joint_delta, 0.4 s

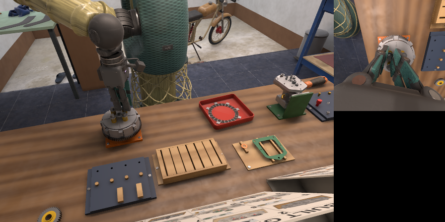R joints 142 46 41 105 -59 -76 153, 709 -304 111, 0 1 -100, 92 -39 0, 17. Torso joints 458. Base. Camera 1266 -307 529, -73 19 -65, 29 96 -4

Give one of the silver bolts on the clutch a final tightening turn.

R505498500497505495498501 B500500500
